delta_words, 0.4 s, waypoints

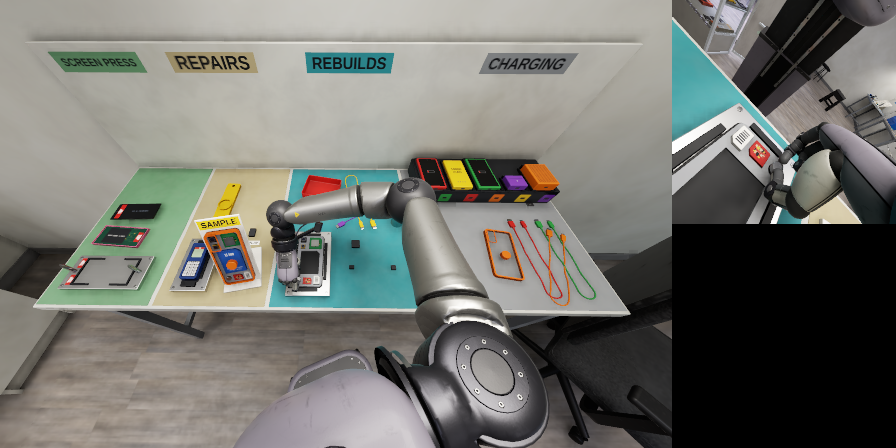R -108 601 230, 7 100 0, -1 1 -100, 3, tips 14 27 91, 15 48 91, 5 37 57, -8 35 51. Base. Head -21 55. Camera 628, 0 82 57, 100 0 0

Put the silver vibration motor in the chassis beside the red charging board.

R left 2 down 5 tipright 2 close 3t500502498i501498499m500500500r500500500 B500500500
